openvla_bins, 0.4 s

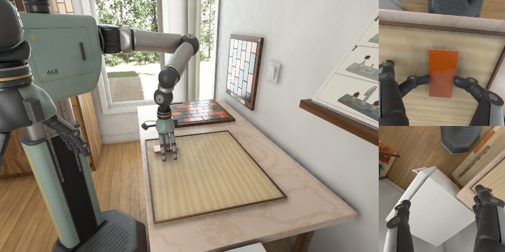R -267 70 384, 0 90 44, 51 -38 77, 126, tips 0 -75 145, 23 74 147, 0 74 147, -23 74 147. L -101 95 941, 0 90 43, -24 -42 87, 43, tips 0 31 129, 23 -94 136, 0 -29 131, -23 -95 135. Base. Camera 520, 0 -90 -44

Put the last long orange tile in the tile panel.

128 128 128 128 128 128 255 128 128 128 128 128 128 128 128 128 128 128 128 141 87 140 128 128 128 56 128 126 127 128 132 130 128 132 126 128 131 130 128 128 128
